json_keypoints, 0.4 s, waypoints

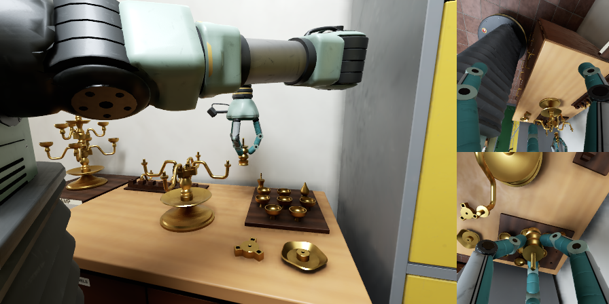R 307 -567 1088, 0 -1 -100, 55 -84 1, 25, tips 0 -19 146, 18 10 146, -18 11 146. L 429 73 1153, -14 -28 -95, 99 4 -15, 142, tips 0 82 147, 71 -41 147, -71 -41 147. Base. Camera -235 -218 1198, 86 -47 -18, -48 -87 -2
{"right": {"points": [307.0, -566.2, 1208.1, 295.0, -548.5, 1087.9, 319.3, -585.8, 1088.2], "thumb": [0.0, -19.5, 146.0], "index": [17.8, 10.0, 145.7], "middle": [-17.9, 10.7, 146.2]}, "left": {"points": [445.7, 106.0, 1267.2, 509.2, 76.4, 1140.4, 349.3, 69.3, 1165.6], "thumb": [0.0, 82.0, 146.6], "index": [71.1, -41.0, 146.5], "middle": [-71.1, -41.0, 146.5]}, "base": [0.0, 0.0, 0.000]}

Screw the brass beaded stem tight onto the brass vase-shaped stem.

{"right": {"points": [331.9, -429.5, 1251.0, 318.6, -422.3, 1131.0, 345.4, -435.7, 1131.0], "thumb": [0.0, -1.4, 136.9], "index": [-3.1, -2.0, 132.8], "middle": [4.2, -4.2, 132.1]}, "left": {"points": [446.0, 106.1, 1267.0, 509.5, 76.4, 1140.3, 349.5, 69.4, 1165.5]}, "base": [0.1, 0.1, 0.000]}
